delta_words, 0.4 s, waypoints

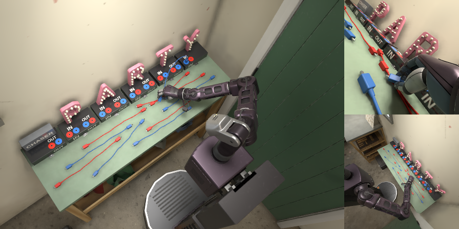R 98 1413 747, -45 88 12, -84 -47 27, 7, tips 13 31 104, 20 52 105, 6 49 105, -8 33 51, -18 33 46. Base. Camera 2285, 10 90 42, 99 -11 0

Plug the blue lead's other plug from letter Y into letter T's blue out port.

R right 9 up 22 away 6 tipaway 3 ccw 3 tipright 1 close 7t502518493i499491497m499492496r500500498l500500498 B500500500
